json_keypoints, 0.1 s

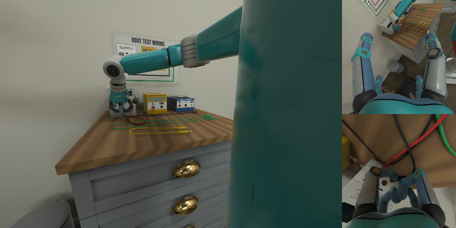R 612 -410 36, 37 -29 -88, 61 79 0, 6, tips 0 -11 112, 6 0 74, 0 8 110, -6 0 74. L 385 127 428, 26 -79 -55, -87 -45 23, 126, tips 0 73 123, 73 0 123, 0 -73 123, -73 0 123. Base. Head -58 13. Camera 127 -79 154, 52 -83 -23, -85 -53 0
{"right": {"points": [567.8, -375.1, 142.0, 604.3, -420.0, 36.1, 620.2, -399.6, 36.1], "thumb": [0.0, -11.4, 111.6], "index": [5.9, 0.0, 74.5], "middle": [0.0, 7.8, 110.5], "ring": [-5.8, 0.0, 74.1]}, "left": {"points": [353.2, 222.2, 493.8, 321.6, 94.4, 444.6, 448.0, 159.6, 411.1], "thumb": [0.0, 72.7, 123.1], "index": [72.8, 0.0, 123.1], "middle": [0.0, -72.8, 123.1], "ring": [-72.8, 0.0, 123.1]}, "base": [0.0, 0.0, 0.000], "head": [-1.011, 0.230]}

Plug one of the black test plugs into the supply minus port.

{"right": {"points": [569.7, -379.2, 144.9, 607.8, -420.7, 38.4, 620.0, -404.9, 38.5], "thumb": [0.0, 4.1, 97.4], "index": [75.8, 0.0, 121.5], "middle": [0.0, -13.2, 89.3], "ring": [-75.8, 0.0, 122.1]}, "left": {"points": [353.2, 222.2, 493.8, 321.6, 94.5, 444.6, 448.0, 159.6, 411.2]}, "head": [-1.010, 0.230]}
